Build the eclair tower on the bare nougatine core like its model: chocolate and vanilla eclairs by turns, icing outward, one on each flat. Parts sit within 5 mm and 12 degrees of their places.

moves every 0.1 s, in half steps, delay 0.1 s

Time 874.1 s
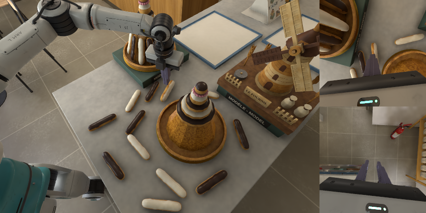C558 R502577160514597478416500446032e429529138 L501639369504600508591500458000e424563370

L500500500
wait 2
L506490498513500494500
L511484498524502489500
L511502498522502490500e499486498
L508526497514500493540
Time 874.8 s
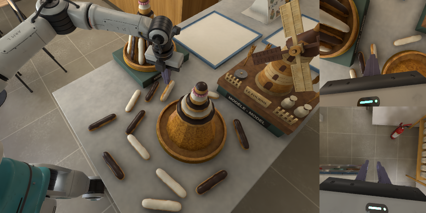C558 R502577160514597478416500446032e429529138 L502637368509598519590500457000e423561370

L504524499508500497500
L500510500
hold
hold
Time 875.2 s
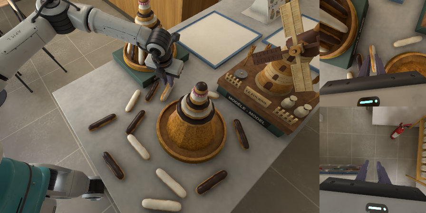C558 R502577160514597478416500446032e429529138 L503641368511597524590500457039e424561369

hold
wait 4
L500502500
L500508500
L500522500500502500500
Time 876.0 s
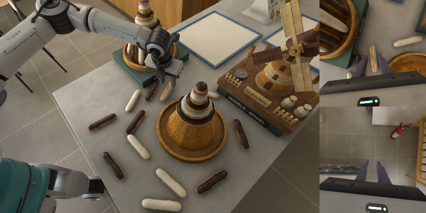C558 R502577160514597478416500446032e429529138 L503642368511597523590500457040e424561369

L500536500
L498540501
L498536501
L497524502
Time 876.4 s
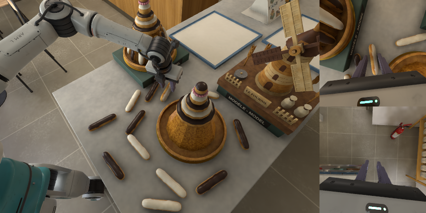C558 R502577160514597478416500446032e429529138 L503649368511597523590500456040e425564369

L494512502
L491502504
L489496505
L491492504
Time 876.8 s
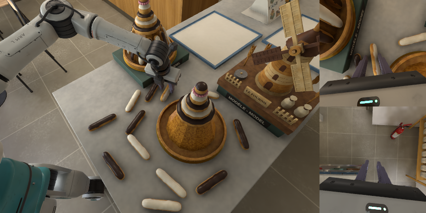C558 R502577160514597478416500446032e429529138 L501651369511597523590500456040e423565370

L492492503
L493492504
L493494504
L492494503
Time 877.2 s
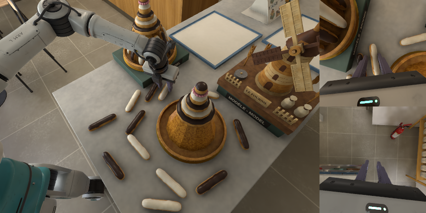C558 R502577160514597478416500446032e429529138 L499649370511597523590500456040e421564372

L492494503
L495490503
L498484501
L502472499
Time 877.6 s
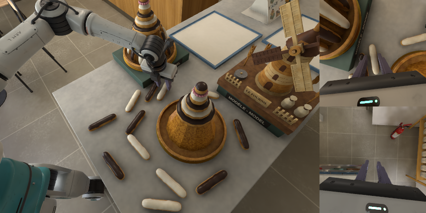C558 R502577160514597478416500446032e429529138 L498647370511597523590500456040e420564372

L503462498
L503460498
L502468499
L503482501
